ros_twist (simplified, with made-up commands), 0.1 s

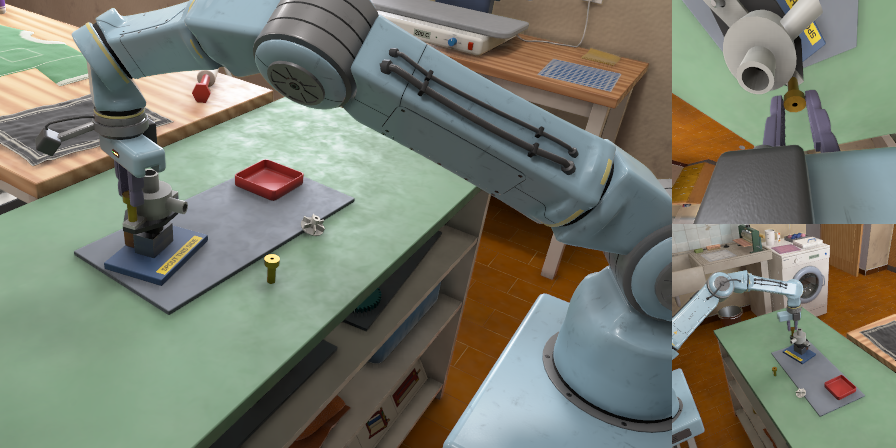R 715 131 139, 0 0 -100, -97 25 0, 22. Base. Camera 72 658 586, 43 -74 -52, -84 -54 9

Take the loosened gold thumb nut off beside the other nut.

twist: {linear: {x: -0.002, y: 0.022, z: 0.000}, angular: {x: 0.00, y: 0.00, z: 2.04}}
gripper: {position: 0.016}
cmd_vel: {linear: {x: 0.000, y: 0.000}, angular: {z: 0.00}}
